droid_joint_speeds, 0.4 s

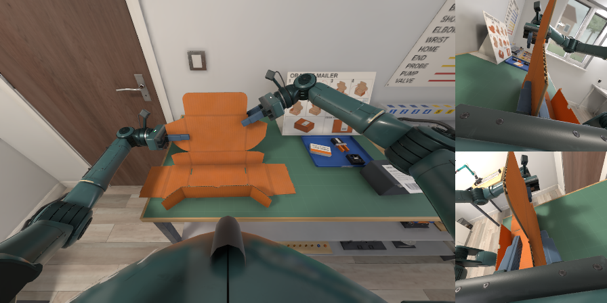R joints 78 32 -74 66 133 -71 -61, 557 -58 1062, -11 86 -50, 98 2 -18, 34. L joints 39 29 -23 63 126 -84 -77, 543 152 1003, 3 -100 0, -99 -3 16, 3. Torso joints 424. Base. Head 0 45. Camera 109 0 1355, 71 0 -71, 0 -100 0

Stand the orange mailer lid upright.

[-0.03, -0.05, -0.02, 0.03, -0.02, 0.08, 0.02, 0.69, 0.00, 0.00, 0.00, 0.00, 0.00, 0.00, 0.00, 1.00, -0.001, 0.000, 0.000, 0.000, 0.00, 0.00]
